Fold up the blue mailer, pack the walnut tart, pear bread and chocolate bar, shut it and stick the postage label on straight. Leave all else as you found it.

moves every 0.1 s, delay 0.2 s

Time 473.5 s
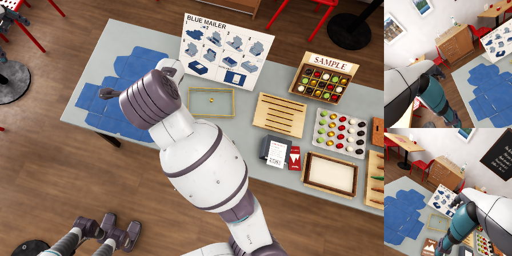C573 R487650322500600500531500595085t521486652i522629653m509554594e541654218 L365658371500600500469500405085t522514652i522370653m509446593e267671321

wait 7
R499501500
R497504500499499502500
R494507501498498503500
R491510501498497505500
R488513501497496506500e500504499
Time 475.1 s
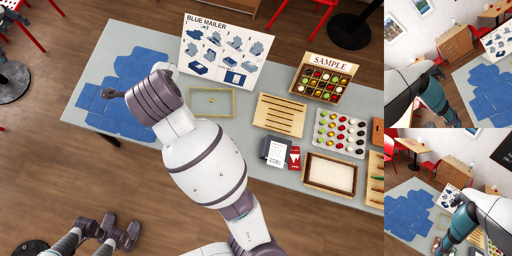C573 R479657322488599493523509597085t521486652i522629653m509554593e540657218 L365658371500600500469500405085t522514652i522370653m509446593e267671321

R475521498495494515500e500510497
R473521497494494516500e500512498
R471519496493495518500e499511498
R469520495492495520500e499513498
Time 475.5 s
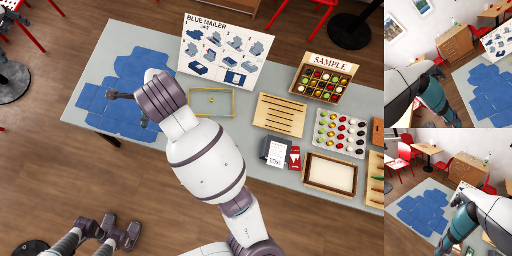C573 R466667321467593483509521597085t521486652i522629653m509554593e540661217 L365658371500600500469500405085t522514652i522370653m509446593e267671321

R467517494492496522500e499514496
R467516493491497524500e499516496
R468512494490498525500e499516496
R469510495489499527500e499516495
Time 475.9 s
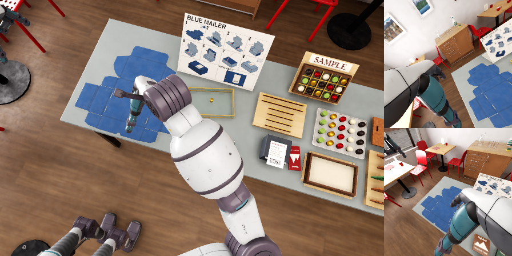C573 R453672318445579472497532595085t521486652i522629653m509554593e540667216 L365658371500600500469500405085t522514652i522370653m509446593e267670321

R471506496488501528500e499517494
R474502498487503529500e499518493
R478500501487504530500e499519492
R482498505486506531500e498519491
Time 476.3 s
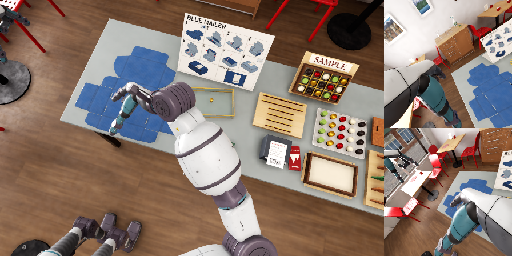C573 R438674317418542461481544588085t521486652i522629653m509554593e539673215 L365658371500600500469500405085t522514652i522370653m509446593e267671321

R488499510484509532500e498519490
R494499515482511532500e498519490
R501501520480513531500e497520490
R507502525477515531500e497520489
